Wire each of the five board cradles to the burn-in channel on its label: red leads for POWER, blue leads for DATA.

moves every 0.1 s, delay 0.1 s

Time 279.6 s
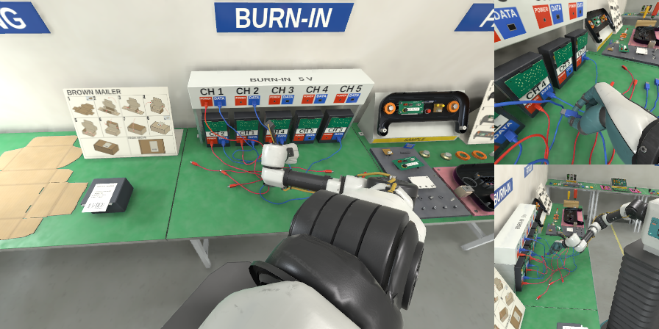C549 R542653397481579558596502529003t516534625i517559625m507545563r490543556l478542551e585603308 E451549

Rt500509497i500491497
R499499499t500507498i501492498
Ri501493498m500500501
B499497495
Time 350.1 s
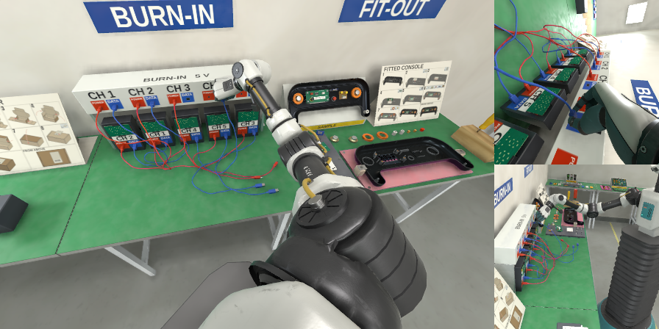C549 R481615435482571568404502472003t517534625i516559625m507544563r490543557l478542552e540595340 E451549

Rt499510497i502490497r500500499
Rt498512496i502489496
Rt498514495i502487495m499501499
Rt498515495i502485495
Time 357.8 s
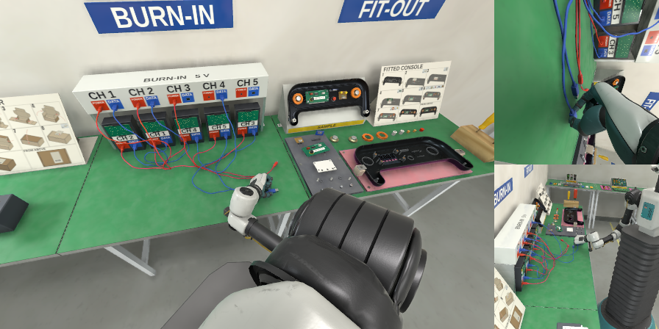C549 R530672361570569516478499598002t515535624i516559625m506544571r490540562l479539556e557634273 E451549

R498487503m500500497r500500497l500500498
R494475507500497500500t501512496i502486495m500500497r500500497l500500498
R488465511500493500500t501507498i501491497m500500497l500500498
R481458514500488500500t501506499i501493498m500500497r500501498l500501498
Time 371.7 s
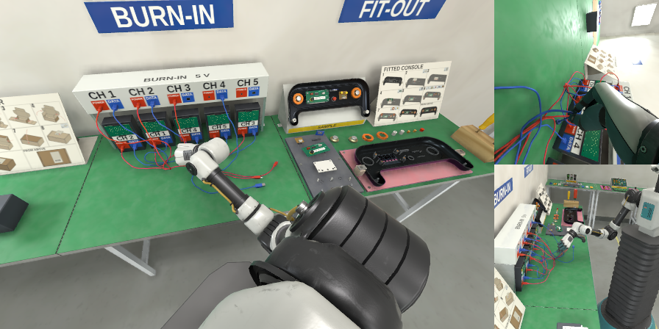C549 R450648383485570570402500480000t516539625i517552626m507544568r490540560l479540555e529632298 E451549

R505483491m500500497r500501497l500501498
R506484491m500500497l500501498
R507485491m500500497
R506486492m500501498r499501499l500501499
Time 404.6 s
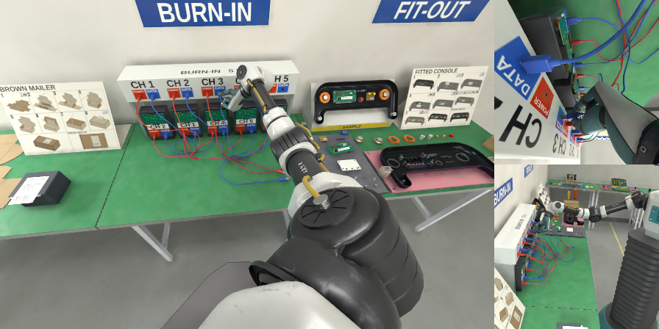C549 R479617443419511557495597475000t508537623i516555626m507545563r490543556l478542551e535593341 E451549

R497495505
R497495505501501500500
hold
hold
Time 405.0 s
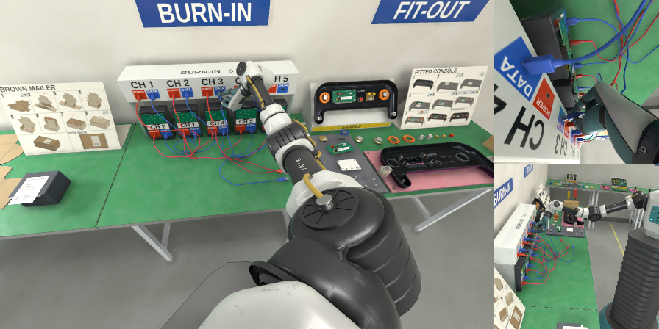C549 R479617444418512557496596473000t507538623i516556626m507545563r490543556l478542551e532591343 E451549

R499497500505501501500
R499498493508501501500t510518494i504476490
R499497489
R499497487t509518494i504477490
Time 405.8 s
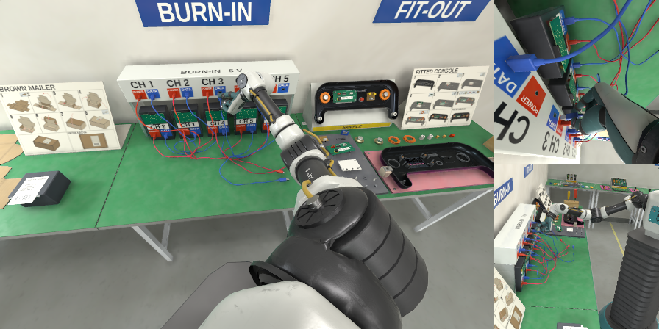C549 R479617438419507558494598480001t510534624i517555626m507545563r490543556l478542551e544598337 E451549

hold
hold
hold
hold
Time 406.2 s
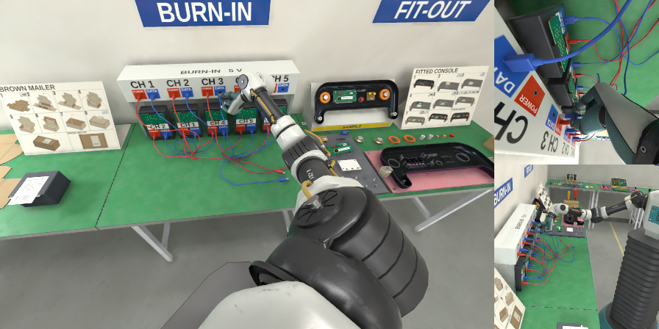C549 R479617438418507557494598480001t511533625i517555626m507545563r490543556l478542551e544598337 E451549

R501498499498502502500
R501499500495504505500
R500499501494505506500
R500498502495505506500
R500498503497503504500
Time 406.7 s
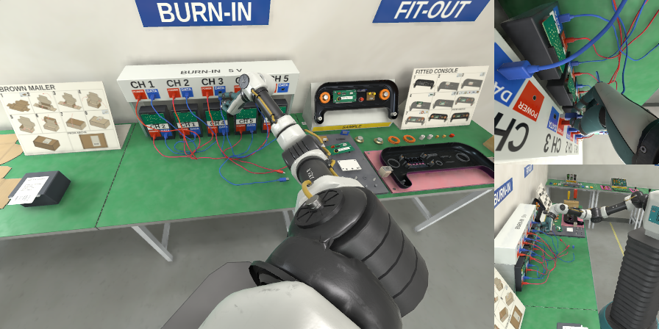C549 R480617439421506561487596474001t511533625i517555626m507545563r490543556l478542551e543597337 E451549

R500498504
R499497505
R499497506499501500500
R499497506497501500500
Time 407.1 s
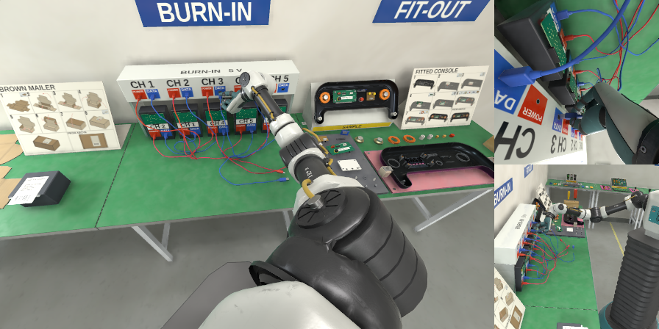C549 R480617441422505562484595473001t511533625i517555626m507545563r490543556l478542551e540596339 E451549

R499497505496500499500
R499497503497500499500t505512497i501488496m500500501l500500501
Rt506513496i502486495
Rt506515496i502484494
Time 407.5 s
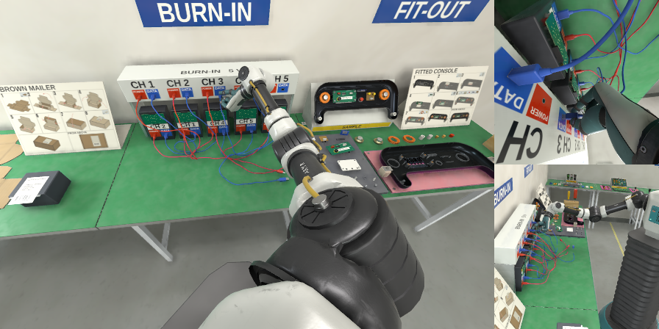C549 R479617444422508562485594469001t510534624i517555626m507545563r490543556l478542551e536593341 E451549

Rt506516495i502482493m500500499l501500500
Rt507518494i503480492
Rt507519494i504479492
R499497500499500500500t508526490i505472487
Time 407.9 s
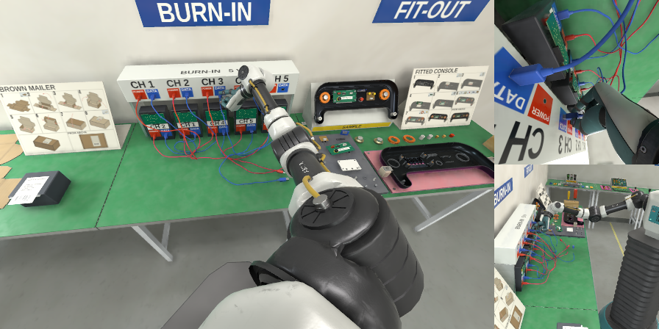C549 R479617444422508563485594469000t509535624i516555626m507545563r490543556l478542551e536593341 E451549

R499496502497500500500t508528489i506470486
R499495505496500499500t509529488i506470485
R499495506496500499500
R498494507i506469485
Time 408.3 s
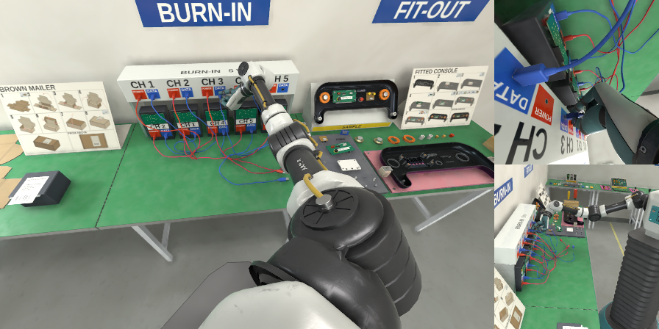C549 R479617445422512562486592464000t507537623i516555627m507545562r490543556l478542551e531589344 E451549

R498494508499501500500
R498494509
R497495509t511525490
R496495508
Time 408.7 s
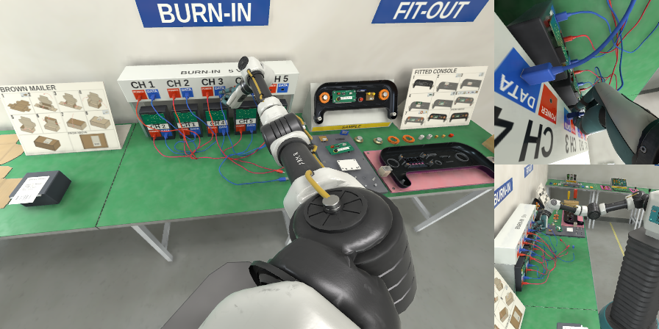C549 R479617447422514561486591462000t507539623i516557627m507545562r490543556l478542551e527584346 E451549

hold
hold
hold
R498495504t511522492i506470487m500500501
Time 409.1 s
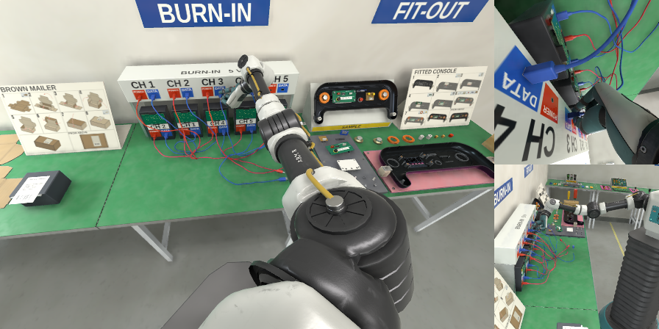C549 R479617447422514561486591461000t506539623i516557627m507545562r490543556l478542551e526583347 E451549

R499495501t510509497i503486494m500499505r500498504l500500502
R499495499t509494501i500503498m500499506r500496505l501498504
R500496497t508489501i499509498m500498508r500499505l501498507
R505497494t508488502i499509498m500500507r500500503
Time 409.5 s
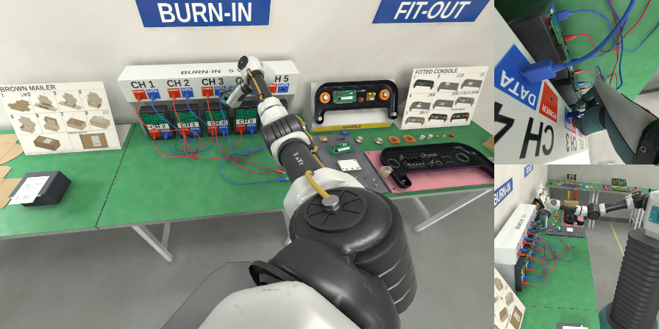C549 R480616446423513562485592462004t513534623i516561625m507543569r490540561l479540556e530587344 E451549

R509497488501499500500t503492501i499507499r500500503l500499504
R513497483504496495500i499502501r500500503
R515497480507493490500t499500500
R517498478510489485500i500498500r500500502
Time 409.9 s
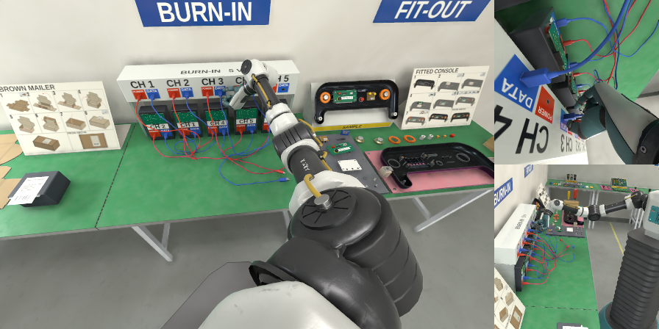C549 R484616441421515559493594466015t516526624i515568626m507544574r490540565l479539560e539592341 E451549

R519499477511486482500
R520500476512484480500
R519501477512483480500
R518501478511483480500
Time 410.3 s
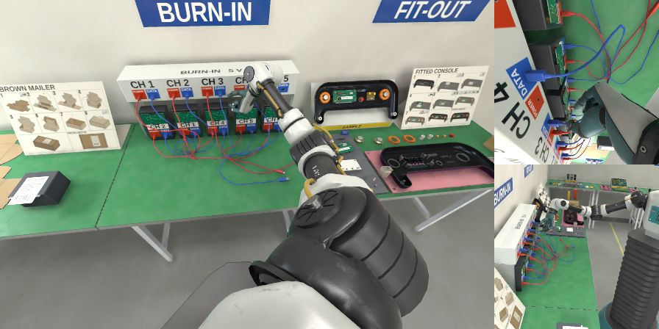C549 R491617432416528546523596483013t515527624i515566625m507544574r490540566l479539560e551594338 E451549

R517501479511482480500
R517501479510482480500
R516502480510481480500
R515502480509481480500
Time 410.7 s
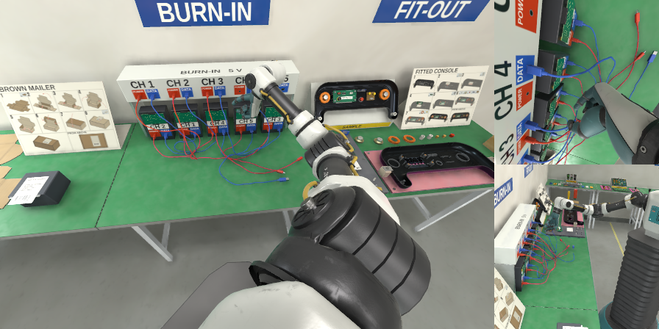C549 R498619424416546530550587506013t515527624i515566625m507544574r490540566l479539560e560593335 E451549

R514502481508481480500
R513503481507481480500
R513504481507480480500
R513504482507480480500
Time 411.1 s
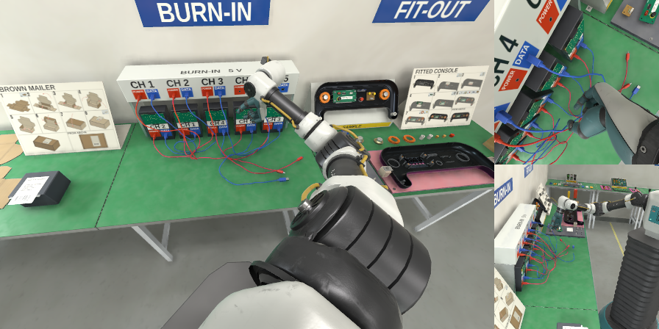C549 R504622416426565515566569530013t515527624i515566625m507544574r490540566l479539560e565592333 E451549

R513504482506480480500
R512505481505480480500
R511505481505480480500
R511506482504480480500
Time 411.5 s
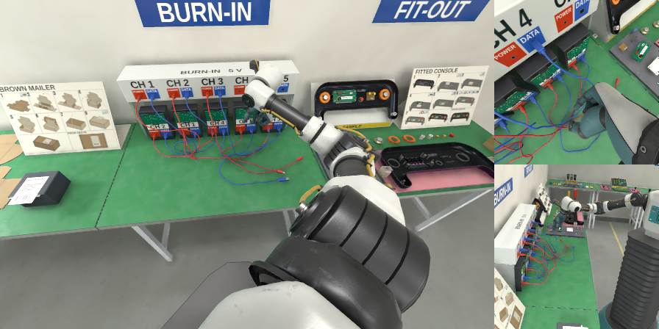C549 R509625409444583503571546554013t515527624i515566625m507544574r490540566l479539560e569591332 E451549

R510507482504480480500
R510508481503480480500
R510508481503480480500
R510509481502480479500
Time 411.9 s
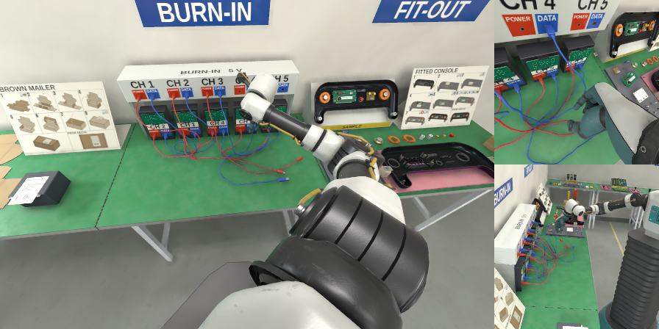C549 R515629402469595495563524574013t515527624i515566625m507544574r490540566l479539560e571593329 E451549

R510510481501480479500
R510512481501481479500
R510513480501481479500
R510514480500481478500
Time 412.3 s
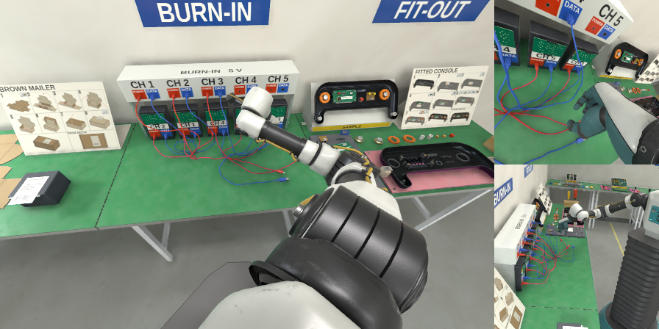C549 R520634394500600492545507589013t515527624i515566625m507544574r490540566l479539560e570602324 E451549

R510516480499481478500
R510517480499481478500
R510519480499482478500
R510521479499482477500
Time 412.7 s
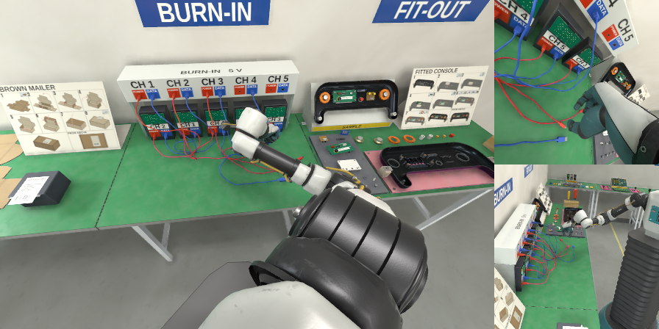C549 R526641387531595495521498598013t515527624i515566625m507544574r490540566l479539560e566613315 E451549

R511524479498483476500
R511527479498483476500
R512530480498484477500
R511530482498486479500
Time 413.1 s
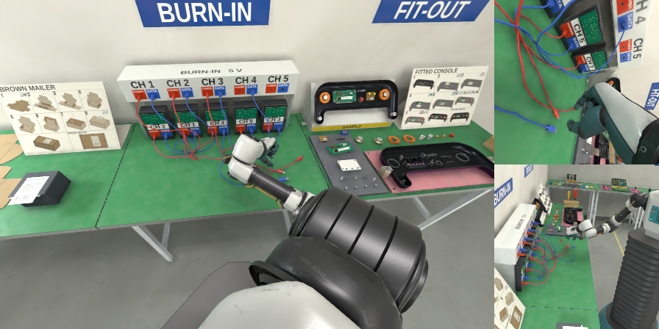C549 R532651379559580504497497600013t515527624i515566625m507544574r490540566l479539560e562625300 E451549

R510529484499489482500
R508527487499494489500
R507523490
R504513495
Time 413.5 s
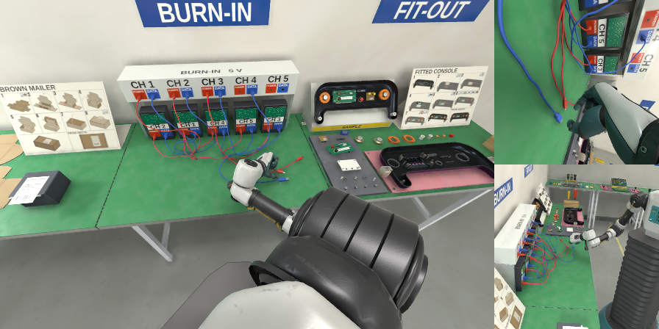C549 R536662375571569509487500599013t515527624i515566625m507544574r490540566l479539560e561629290 E451549

R501504498500500500500
hold
hold
hold
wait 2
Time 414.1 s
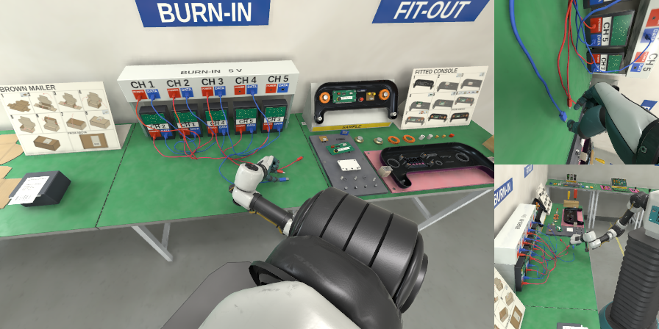C549 R536663374571569509487500599013t515527624i515566625m507544574r490540566l479539560e561629289 E451549

R498499501
hold
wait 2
R504502499
R508506500
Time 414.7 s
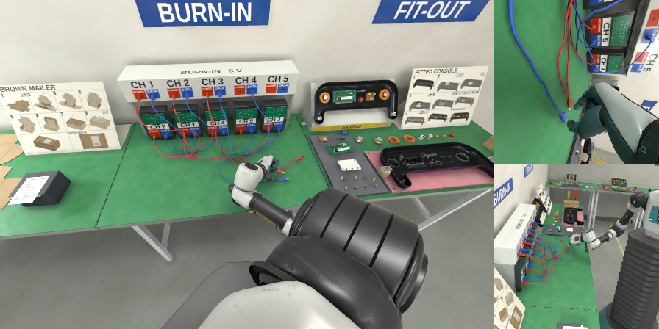C549 R536664375571569509487500599013t515527624i515566625m507544574r490540566l479539560e561629290 E451549

R511511501
R511513501501501500500
R510513501
R508512500t500505500i501496500
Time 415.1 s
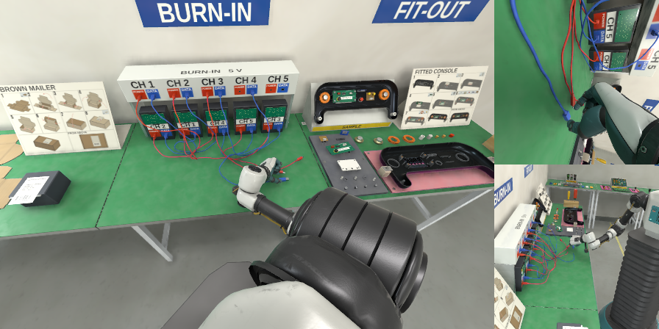C549 R540668375571569509488500599013t515527624i515566625m507544574r490540566l479539560e564628289 E451549

R505509500
R502506500t500505500i500496500
R500502500t500504500i500496500
Rt500504500i500496500
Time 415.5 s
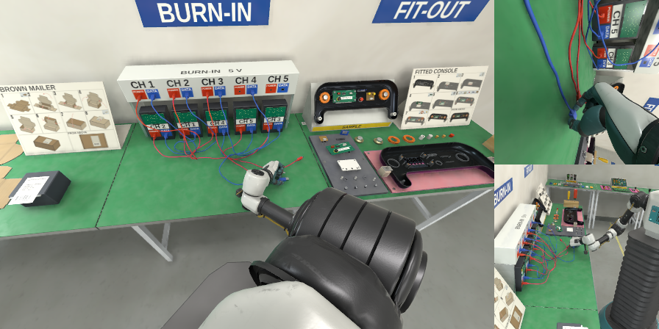C549 R542672375572569509488500599006t515532624i516562625m507544574r490540566l479539560e564628289 E451549

Rt500505500i500495500
Rt501501500i501496500
Rt501507498i501493498r500500499l500500499
Rt502513495i502487495m500500497r500500497l501500498
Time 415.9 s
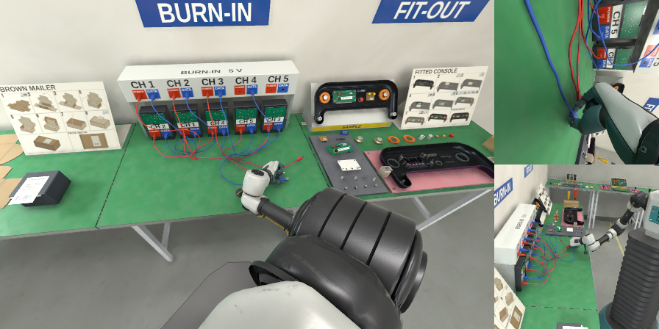C549 R542672376571569509488499599004t514533625i515560626m507544574r490540566l479539560e565628289 E451549

Rt502518493i503483493l501500497
Rm500500497r500500497
Ri503482494m500500497r500500497l501500497
R499495499t501516495m500500497r500500497
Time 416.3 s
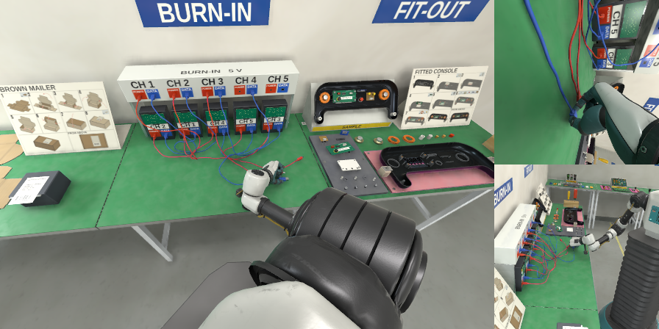C549 R542672376571569509488499599001t515536624i516560626m507544571r490540562l479539557e564628289 E451549

R498488499i503482493m500500497r500500497l500500498
R494477502499497500500t502513496i503485494m500500497r500500497l500500498
R488469505498493500500t502509498i502490497m500500497l500501498
R481466508496488501500t501508498i501493498m500500497r500501498
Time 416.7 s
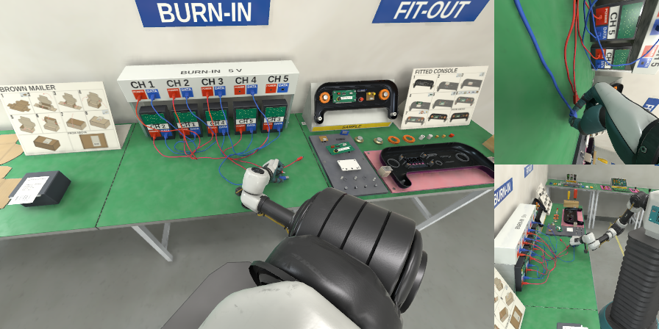C549 R541667376571570510486500599002t515535624i516559625m507544567r490540559l479539554e566626291 E451549

R477468509494482501500m500500497l500501499
R474472511493478501500r500501499l500501499
R474475511493476501500r499501499l500501499
R473478511492476502500t501510497i501490497r499501499l500501499
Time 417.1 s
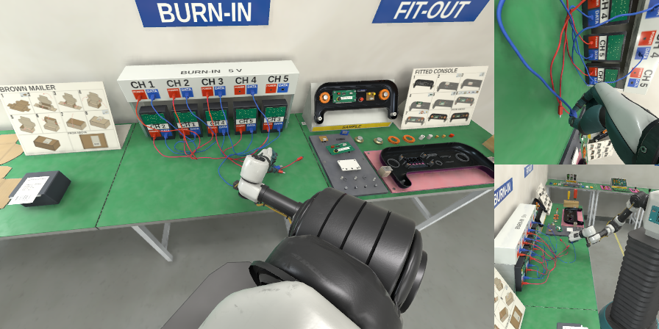C549 R532655381566572522462508592003t515534625i516560626m507544563r490541557l479540552e571621298 E451549

R474480511492476502500t501509497i501491497r500502499
R474482511492476502500t502511497i502489497m500501500
R474483512493476502500t501512496i502487495r500501499
R473484512492476502500t502514496i503486495
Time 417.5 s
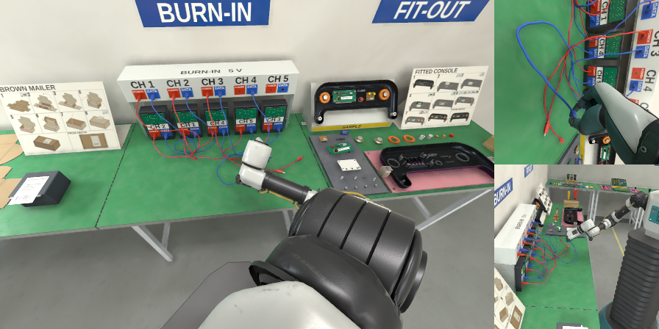C549 R522648386555576534434516573003t515535624i516560626m507545563r490543556l478541551e577611308 E451549

R472484512492476502500t502516495i503484494
R472485513492476502500t502517494i503483494
R470485514493476502500l500501500
R471486514493478502500
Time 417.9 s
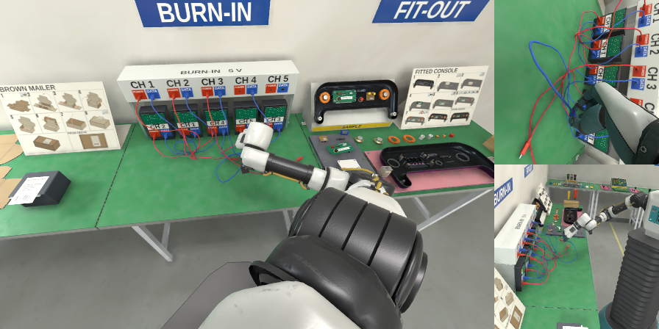C549 R510643391541581542413521546002t515535624i517559626m507545563r490543556l478541551e577603318 E451549

R471486514494480502500i502483493
R475489512495484502500
R480491509496487501500
R487494505497492501500
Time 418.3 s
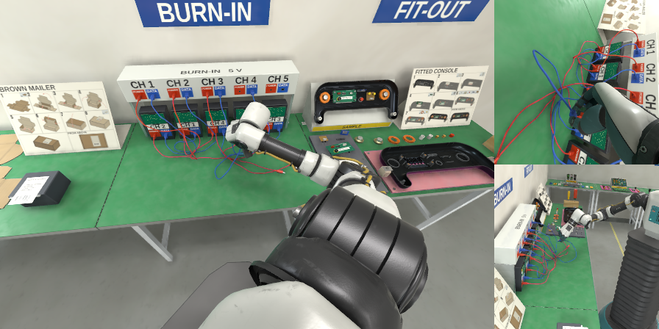C549 R500639396528585544404521521002t515535624i517559625m507545563r490543556l478542551e568605322 E451549

Rt502512497i501488496m499500499
Rt502507498i500492498
hold
Rm500500501
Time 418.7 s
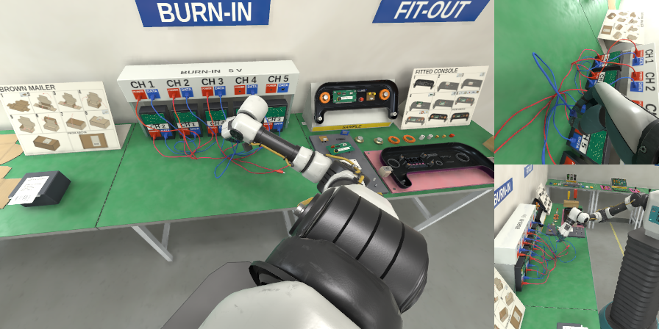C549 R497638397526586543403521515003t515534625i516560626m506545562r490543556l478542551e566605323 E451549

Rr500500501
hold
hold
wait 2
B500498498
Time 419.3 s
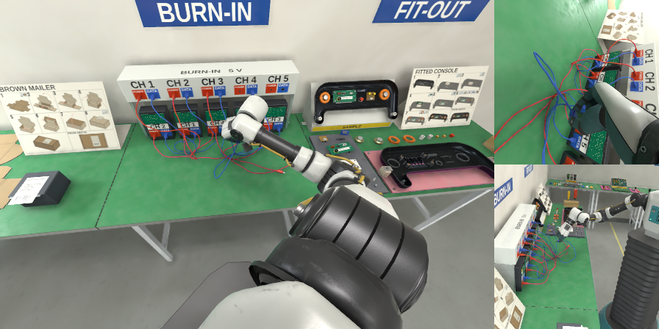C549 R497638397526586544403521515003t515534624i516560626m506545563r490543557l478542551e566605323 E451549

B498492493
R501499499 B496484486
R503499500500500500500 B493475480
B491468474
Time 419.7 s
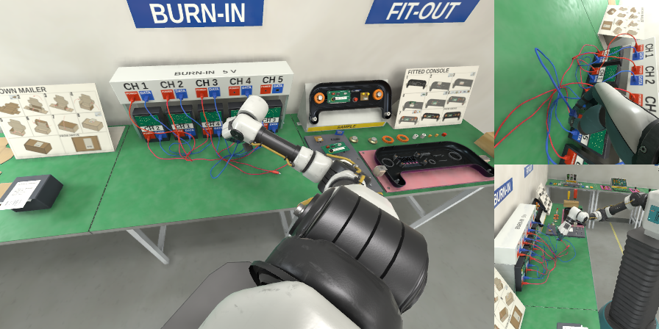C549 R499638398526586544404521515003t516534624i516560626m506545563r490543557l478542551e569605324 E451549

B490463470
B489462467
B489462467
B490463468
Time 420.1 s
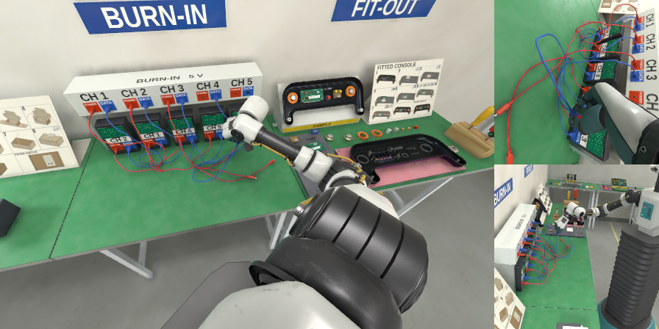C549 R498638397526586543403521515003t516534624i516560626m506545563r490543557l478542551e567605323 E451549

B491466472
B492472477
B494479482
Rt499508498i501491497l501499500 B497487488
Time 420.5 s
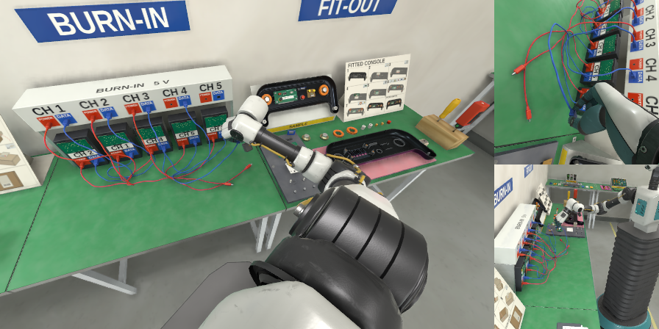C549 R497638397526586544403521515003t516534624i516560626m506545563r490543557l478542551e566605322 E451549

hold
hold
R497499499
hold
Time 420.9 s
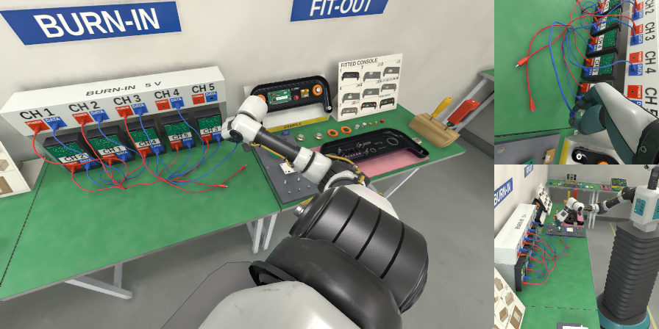C549 R497637397526586544403521515003t514534625i516560626m506545563r490543557l479541551e567605323 E451549

hold
hold
hold
hold
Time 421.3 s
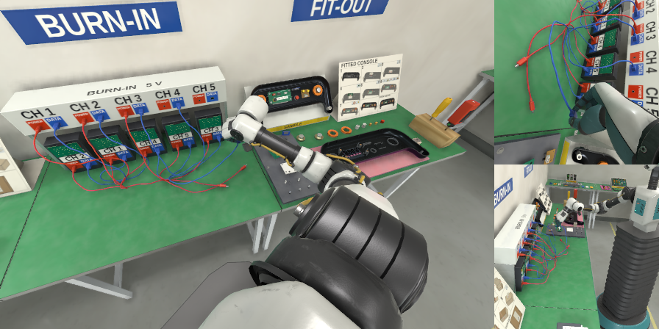C549 R497638397526586543403521515003t514534625i516560626m506545563r490543557l479541551e566605323 E451549

hold
hold
hold
hold
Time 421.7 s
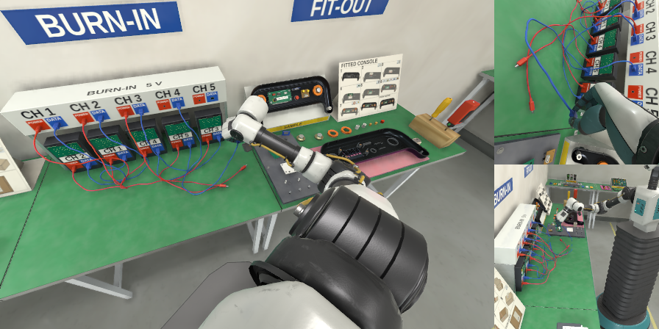C549 R497638397526586544403521515003t514534625i516559626m506545563r490543557l479541551e567605323 E451549

Rt502508497
hold
hold
hold
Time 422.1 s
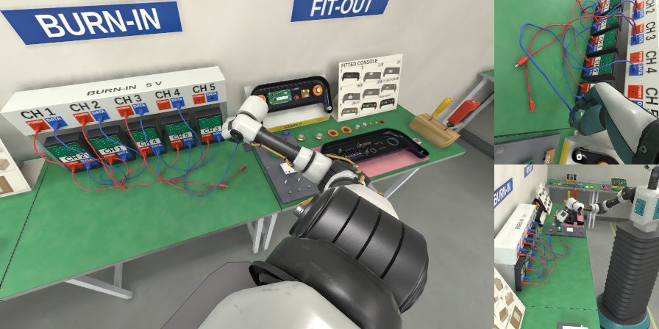C549 R497638397526586544403521515003t515534624i516559626m506545563r490543557l479541551e567605323 E451549

hold
R494491502502497501500
R489483506504494503500
R482474511506490505500
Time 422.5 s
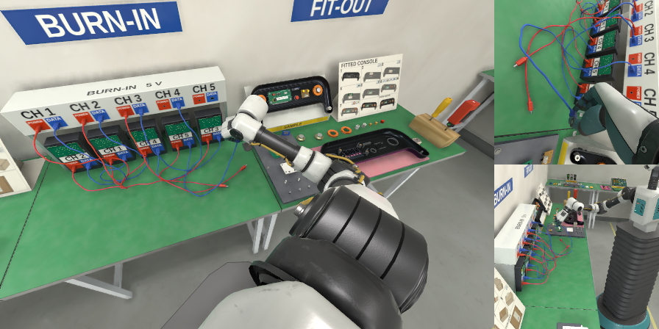C549 R495635399523586546403519512003t515534624i516559626m506545563r490543557l479541551e566605324 E451549

R479470515508486506500
R477469519509483508500
R476469522510481509500t501509498
R476472526511481509500t501511497i502489496r500500499
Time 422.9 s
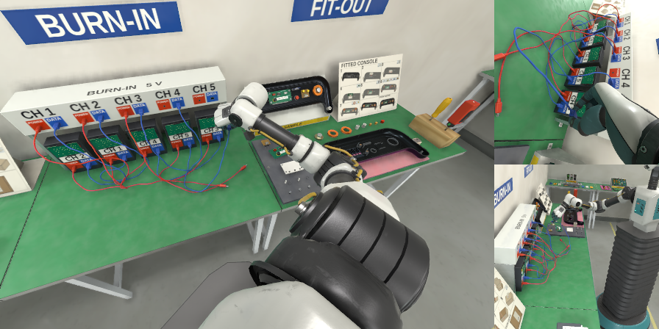C549 R486624406503581559401509492003t515534624i516559626m506545563r490543557l479541551e563601329 E451549

R477475529511481509500t501512497i502488496
R479480532510483508500t501514496i502486495
R482484532508486507500t501512497i502488496m500500499l500501500
R485490528506491504500t501514496i502486495
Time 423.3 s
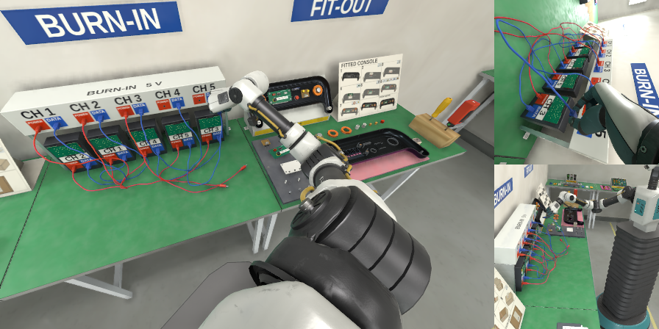C549 R477616419480572567404501470003t515534624i516559625m506545563r490543556l478542551e553600334 E451549

R490495521503496502500t501509497i502491497
R494497511t501508498i502492498
Rm500500501
Ri501492497
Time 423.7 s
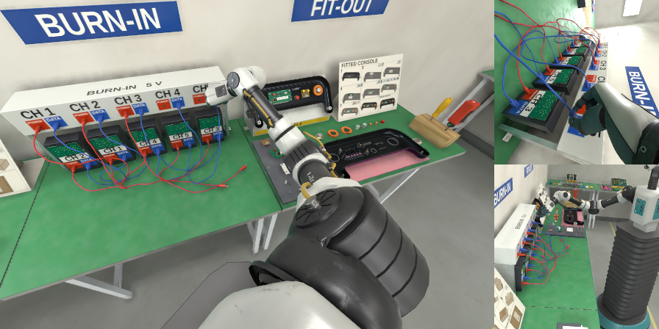C549 R474615425476570568406500467003t515534625i517560626m506545563r490543556l478542551e545600336 E451549

Rl500499500
hold
hold
hold
